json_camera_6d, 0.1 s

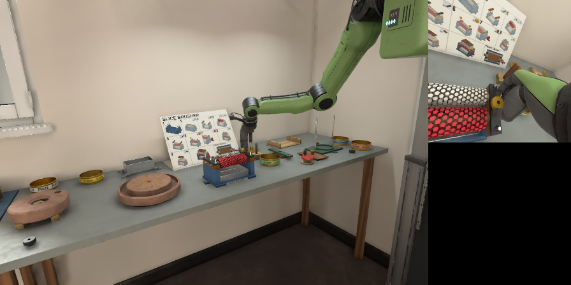R 145 29 1133, 4 98 17, 1 -17 98, 23, tips 14 28 124, 23 68 125, 6 65 125, -10 41 59. Base. Camera 438, -5 -97 -25
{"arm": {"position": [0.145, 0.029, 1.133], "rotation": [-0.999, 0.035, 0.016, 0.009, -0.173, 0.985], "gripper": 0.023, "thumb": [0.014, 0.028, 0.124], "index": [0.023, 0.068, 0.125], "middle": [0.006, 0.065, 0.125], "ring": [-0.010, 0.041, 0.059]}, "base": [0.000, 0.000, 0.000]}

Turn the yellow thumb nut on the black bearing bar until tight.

{"arm": {"position": [0.143, 0.028, 1.133], "rotation": [-0.866, -0.076, 0.495, 0.500, -0.148, 0.853], "gripper": 0.008, "thumb": [0.017, 0.044, 0.119], "index": [0.023, 0.064, 0.124], "middle": [0.006, 0.057, 0.123], "ring": [-0.010, 0.042, 0.057]}, "base": [0.000, 0.000, 0.001]}
